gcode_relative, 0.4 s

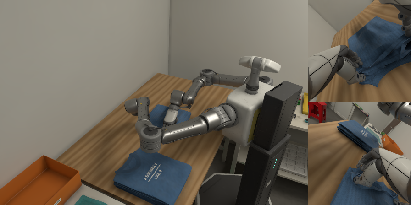R 354 309 45, -3 5 -100, -36 93 6, 31, tips 15 27 135, 25 74 136, 6 75 135, -11 75 131. L 531 385 45, 0 2 -100, -43 90 2, 31, tips 15 -27 134, 25 -74 135, 7 -75 135, -11 -75 131. Base. Camera -542 1205 1073, 64 -55 -54, -65 -76 -1

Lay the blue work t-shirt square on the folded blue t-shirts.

T1 G91 G1 X-2.8 Y12.6 Z-0.4 A7.2 B2.3 C0.2 S31.4
T2 G91 G1 X-7.2 Y11.7 Z-0.2 A8.5 B4.0 C0.3 S31.6
